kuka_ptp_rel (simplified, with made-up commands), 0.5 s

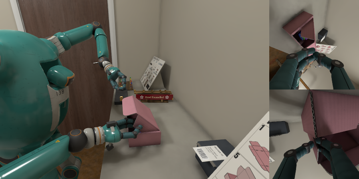R joints 13 50 -39 120 -44 -28 0, 480 -166 96, 92 38 -10, -38 92 8, 0, tips 0 -7 144, 12 6 146, -12 7 146. L joints 115 69 -130 133 -39 -25 -18, 428 61 191, 48 -74 -47, 61 -11 78, 0, tips 0 5 143, 12 -5 146, -12 -4 146. Torso joints 481. Base. Camera 430 -646 425, 8 94 -33, 100 -9 -2

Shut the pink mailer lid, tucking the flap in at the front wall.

R: GRIP(0.3)
R: SET_thumb({thumb_x 0.0, thumb_y -1.1, thumb_z 1.0})
R: SET_index({index_x 0.0, index_y -1.0, index_z -1.0})
R: SET_middle({middle_x 0.0, middle_y -1.3, middle_z -0.7})
L: PTP_REL {A1 15.64, A2 -14.80, A3 -6.13, A4 -4.01, A5 9.89, A6 5.20, A7 -7.47}
L: SET_index({index_x 0.0, index_y 1.5, index_z -0.2})
